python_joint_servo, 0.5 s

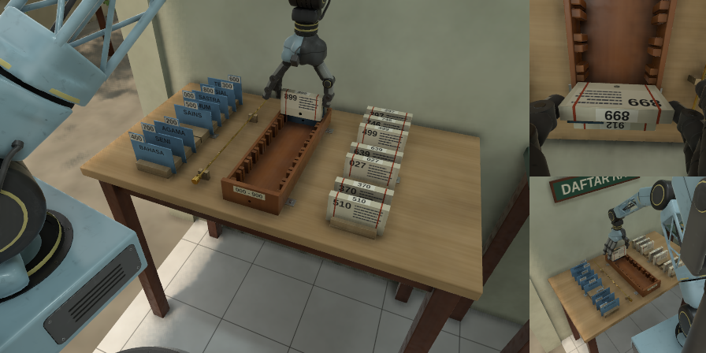R joints 16 49 21 82 -19 53 -89, 840 -42 117, 0 1 -100, -14 99 1, 119, tips 0 -73 177, 30 98 176, 0 69 179, -30 95 176. Torso joints 496. Base. Camera -18 -456 613, 65 41 -64, 52 -85 -2
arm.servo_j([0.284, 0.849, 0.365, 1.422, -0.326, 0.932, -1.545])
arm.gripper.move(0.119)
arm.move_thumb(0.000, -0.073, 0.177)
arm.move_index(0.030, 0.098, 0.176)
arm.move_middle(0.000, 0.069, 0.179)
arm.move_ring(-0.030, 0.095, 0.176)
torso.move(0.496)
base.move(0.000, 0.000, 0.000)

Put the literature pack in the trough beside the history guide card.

arm.servo_j([0.278, 0.885, 0.353, 1.429, -0.338, 0.890, -1.537])
arm.gripper.move(0.103)
arm.move_thumb(0.000, -0.065, 0.178)
arm.move_middle(0.000, 0.055, 0.180)
arm.move_ring(-0.030, 0.096, 0.176)
